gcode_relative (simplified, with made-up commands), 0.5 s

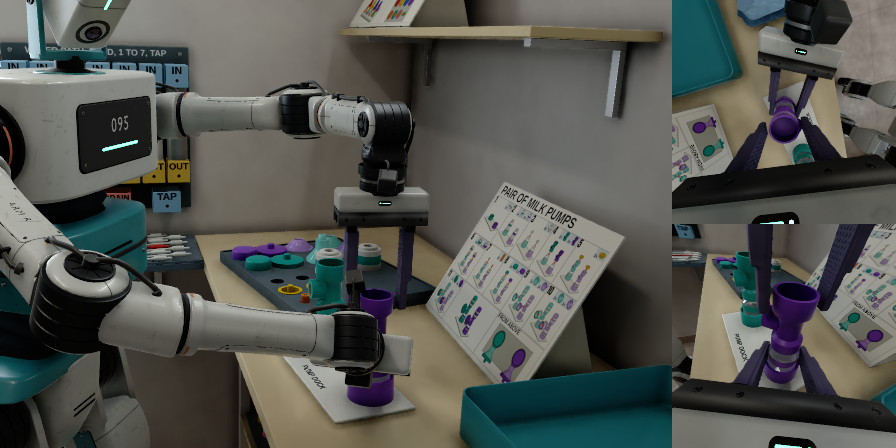R 542 20 64, -5 86 -50, 100 6 0, 53. L 542 24 162, 0 0 -100, -92 -39 0, 63. Base. Camera 714 -959 529, -23 94 -25, 97 24 3

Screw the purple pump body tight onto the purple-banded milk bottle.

T1 G91 G1 X0.0 Y0.0 Z0.0 A0.0 B0.0 C0.0 S42.7
T2 G91 G1 X0.0 Y0.0 Z0.0 A0.0 B-0.2 C53.9 S63.3
